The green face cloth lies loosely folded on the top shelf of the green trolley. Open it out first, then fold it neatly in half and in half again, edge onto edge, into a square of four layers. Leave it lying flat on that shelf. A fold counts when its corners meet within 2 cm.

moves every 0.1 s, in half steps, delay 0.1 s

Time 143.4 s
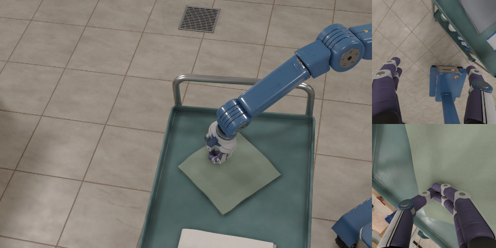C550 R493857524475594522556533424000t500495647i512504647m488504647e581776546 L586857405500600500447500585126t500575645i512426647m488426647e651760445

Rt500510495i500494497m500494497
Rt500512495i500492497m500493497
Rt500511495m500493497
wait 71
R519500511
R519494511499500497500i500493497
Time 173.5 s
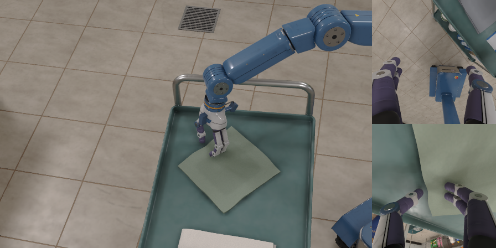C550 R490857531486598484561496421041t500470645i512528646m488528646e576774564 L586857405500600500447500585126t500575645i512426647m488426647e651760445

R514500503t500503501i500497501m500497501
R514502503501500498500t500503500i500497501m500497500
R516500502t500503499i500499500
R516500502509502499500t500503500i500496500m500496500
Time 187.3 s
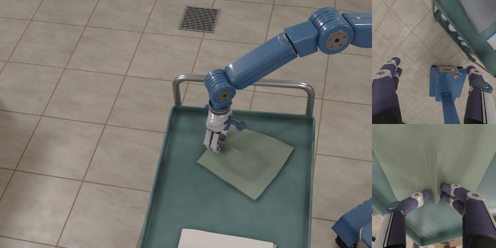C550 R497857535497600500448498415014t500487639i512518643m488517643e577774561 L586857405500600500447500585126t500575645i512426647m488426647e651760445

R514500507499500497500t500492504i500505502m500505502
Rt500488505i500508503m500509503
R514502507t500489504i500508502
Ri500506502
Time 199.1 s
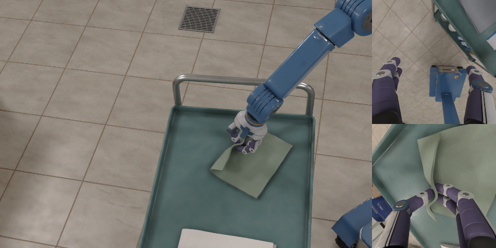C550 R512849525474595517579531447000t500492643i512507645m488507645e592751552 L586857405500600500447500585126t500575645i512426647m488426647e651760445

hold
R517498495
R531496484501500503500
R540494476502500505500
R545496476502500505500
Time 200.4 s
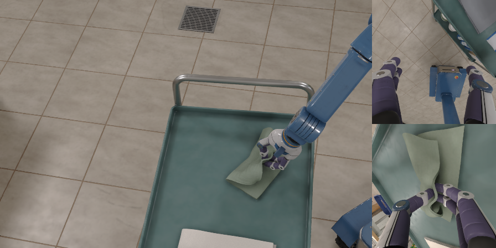C550 R531851512463590524574544450000t500492643i512507645m488507645e609746534 L586857405500600500447500585126t500575645i512426647m488426647e651760445

hold
hold
hold
hold
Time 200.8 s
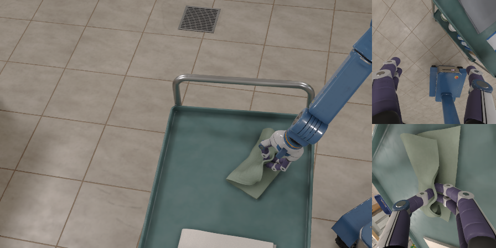C550 R532851512463590524574544450000t500492643i512507645m488507645e610746534 L586857405500600500447500585126t500575645i512426647m488426647e651760445

R502496501
hold
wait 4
R503490503495500492500
R503482503488500485500
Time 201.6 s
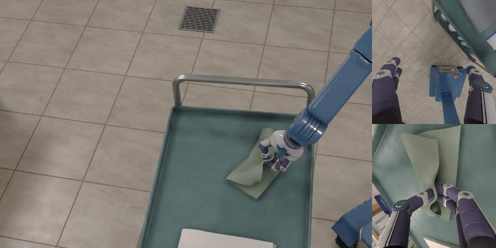C550 R531851512463590524574544450000t500492643i512507645m488507645e610746534 L586857405500600500447500585126t500575645i512426647m488426647e651760445

R501476504486500480500
R502476507485500477500
R502476507483498477500
R502478505485498477500
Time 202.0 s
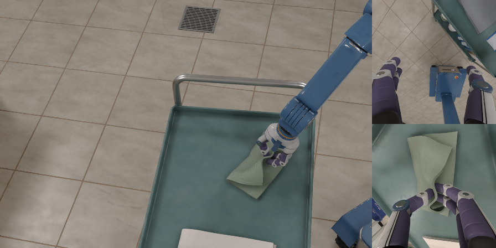C550 R532847512476596515579528446000t500492643i512507645m488507645e606743541 L586857405500600500447500585126t500575645i512426647m488426647e651760445

R501480504488500481500
R501484504491500484500
R502490505495500492500
R503494503497500497500
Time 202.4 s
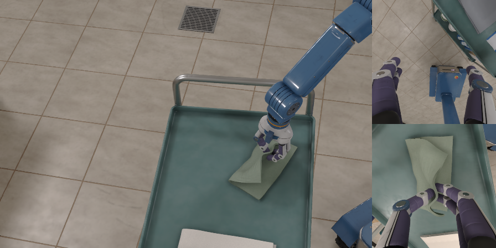C550 R532843512490599506583511445000t500492643i512507645m488507645e601743548 L586857405500600500447500585126t500575645i512426647m488426647e651760445

hold
hold
hold
hold
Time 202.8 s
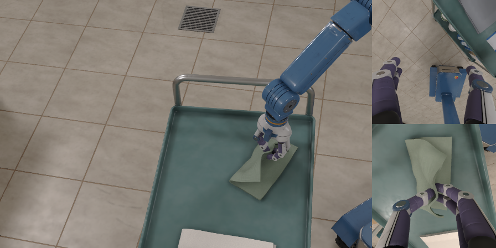C550 R532843512492600504583509445000t500492643i512507645m488507645e600743549 L586857405500600500447500585126t500575645i512426647m488426647e651760445

hold
hold
hold
hold
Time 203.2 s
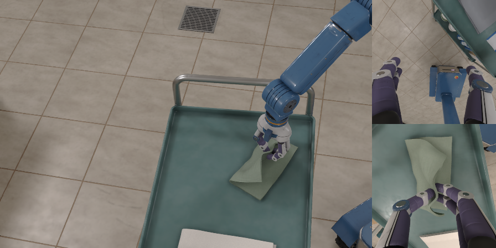C550 R532843512492600504583509445000t500492643i512507645m488507645e600743549 L586857405500600500447500585126t500575645i512426647m488426647e651760445

R509504499498500495500
R514508497493500491500
R518514496490500486500
R519516494487500483500
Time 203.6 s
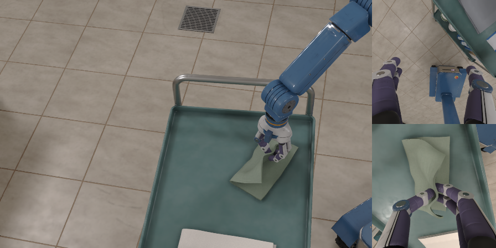C550 R533844512495600502583505445000t500492643i512507645m488507645e600744549 L586857405500600500447500585126t500575645i512426647m488426647e651760445

R518520492486500480500
R515522488488500481500
R510520489489500483500
R506520494491500488500t500506498
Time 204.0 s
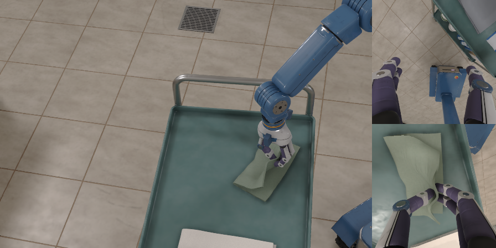C550 R536848509509599493583489445000t500493643i512507645m488507645e595748551 L586857405500600500447500585126t500575645i512426647m488426647e651760445

R504518501
R500516506499500502500
R498512512502500505500i500495498m500495498
R497508514504502506500
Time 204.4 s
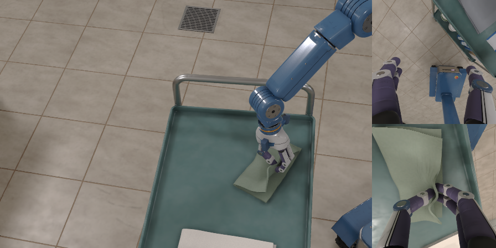C550 R536853508514598490582483446000t500493643i512507645m488508645e592751551 L586857405500600500447500585126t500575645i512426647m488426647e651760445

R498502510504502506500
hold
hold
R504498501
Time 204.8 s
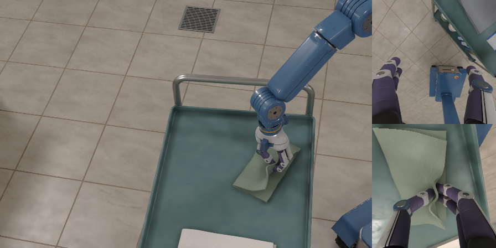C550 R535854510511599492582487445000t500493643i512507645m488508645e592751551 L586857405500600500447500585126t500575645i512426647m488426647e651760445

hold
hold
hold
hold
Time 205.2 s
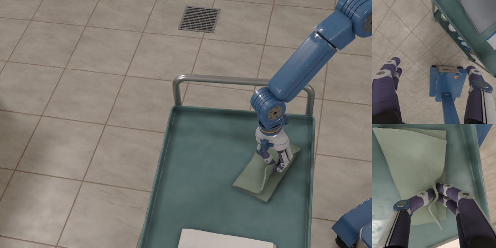C550 R535854510511599492582487445000t500493643i512507645m488508645e592751551 L586857405500600500447500585126t500575645i512426647m488426647e651760445

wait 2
R506498500502500505500
R509496499507500511500t500497500i500503500m500503500
R511494498508500513500t500481502i500518502m500518502
R512494496508500513500t500471503i500528502m500528502
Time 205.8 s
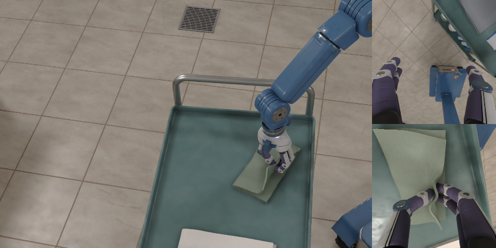C550 R536854509506600495583493444001t500491643i512509645m488509645e594750549 L586857405500600500447500585126t500575645i512426647m488426647e651760445

R512496496510500514500t500474502i500525501m500525501
R512496496510500514500t500485500
R510496495508500513500
R512496496508500513500
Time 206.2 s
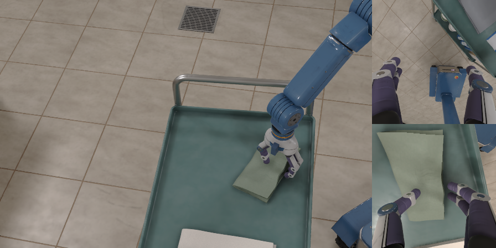C550 R538854508496600502583505444056t500463646i512536647m488536647e599747545 L586857405500600500447500585126t500575645i512426647m488426647e651760445

R511496498509500512500
R510496495509500512500
R512496496508500513500
R512494496506500513500
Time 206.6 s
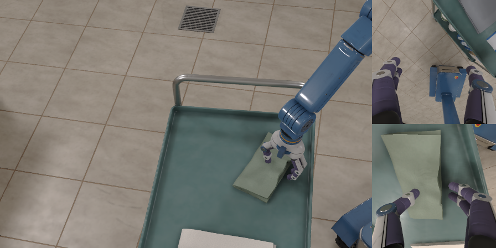C550 R539853507487599508582516445058t500462646i512537647m488537647e604745540 L586857405500600500447500585126t500575645i512426647m488426647e651760445

R511480500504500506500
R509466505501500498500
R508458520496500494500
R509454533493500491500
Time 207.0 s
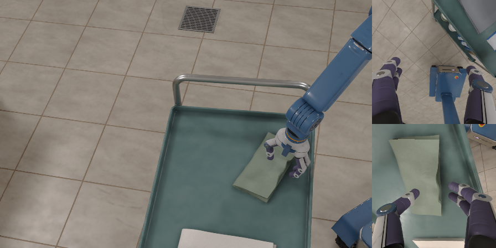C550 R541849508484598510581519445058t500462646i512537647m488537647e609743538 L586857405500600500447500585126t500575645i512426647m488426647e651760445

R511460551491500488500
R510468565492500487500
R508474567492500487500
R507478562492500487500
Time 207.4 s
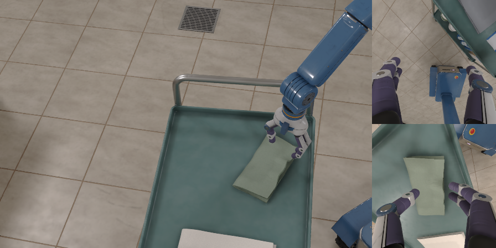C550 R542841518492600504583509444058t500462646i512537647m488537647e608736552 L586857405500600500447500585126t500575645i512426647m488426647e651760445

R505480551495500490500
R505486538498500493500
R505492521499500497500
R504496508
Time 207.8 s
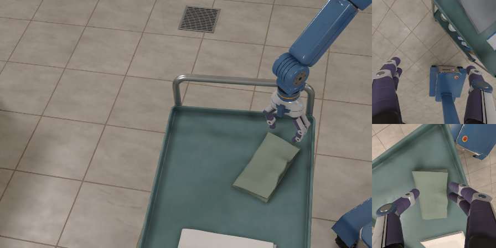C550 R543838528499600499583500445058t500462646i512537647m488537647e605734566 L586857405500600500447500585126t500575645i512426647m488426647e651760445

hold
hold
R503500499500508500500t500505500i500494500m500494500
R501500496500514500500i500490500m500490500
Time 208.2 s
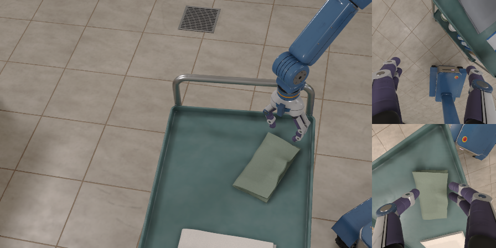C550 R543838528499600500583501444058t500462646i512537647m488537647e605733567 L586857405500600500447500585126t500575645i512426647m488426647e651760445

R500502494500520500500t500505500i500495500m500495500
R499502491500526500500t500505500i500495500m500495500
R498504489500532500500t500505500i500497500m500497500
R498506487500536500500t500503499m500497499
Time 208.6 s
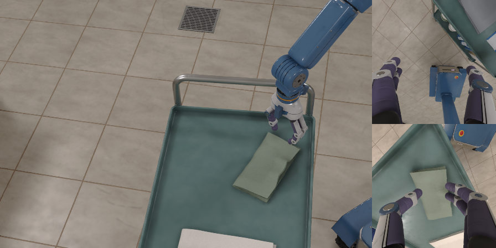C550 R543838525499600500572500431044t500469646i512529647m488530647e605734565 L586857405500600500447500585126t500575645i512426647m488426647e651760445

R498504487500536500500t500506499i500494499m500494499
R498504487499536502500t500502500i500498500m500498500
R498506487497536501500i500501500m500500501
R499504485498538499500i500502500
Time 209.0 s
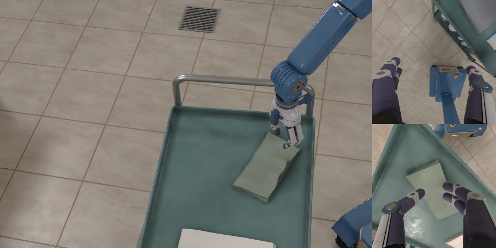C550 R542840522499600500551501414035t500473645i512525646m488526646e604736560 L586857405500600500447500585126t500575645i512426647m488426647e651760445

R499504485500536500500t500499500m500501500
R498506487500536500500
R498504487497536501500
R498504487497536501500
